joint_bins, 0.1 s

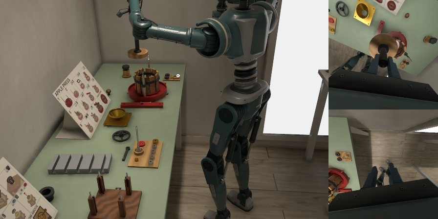R joints 105 73 -100 105 -85 94 68, 422 -378 330, 0 -1 -100, -59 -81 1, 34. L joints 101 41 -84 78 -85 105 91, 533 257 415, 0 1 -100, 80 -60 -1, 24. Torso joints 498. Base. Camera -834 1377 973, 62 -60 -51, -71 -71 -4

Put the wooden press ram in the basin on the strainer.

128 128 128 128 128 128 128 79 126 113 127 114 126 125 121 0 128 128 128 128
